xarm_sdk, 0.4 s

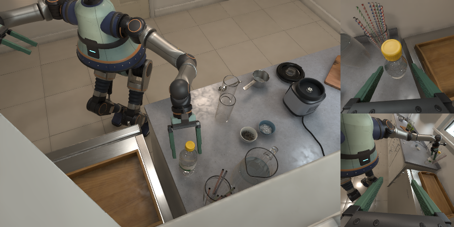R 381 -76 249, -28 77 -57, 77 54 35, 80. L 503 662 130, 54 37 -76, 57 -82 0, 80. Camera 853 754 918, -50 -23 -83, -40 91 0
right.set_servo_cartesian([381.2, -75.9, 249.5, 148.5, -47.9, 149.4])
right.set_gripper_position(850)
left.set_servo_cartesian([502.9, 662.0, 130.4, 179.9, -40.6, 34.7])
left.set_gripper_position(850)

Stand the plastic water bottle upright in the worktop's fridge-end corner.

right.set_servo_cartesian([381.3, -76.0, 249.4, 148.5, -47.9, 149.4])
left.set_servo_cartesian([523.2, 677.1, 95.4, 179.9, -40.8, 34.7])
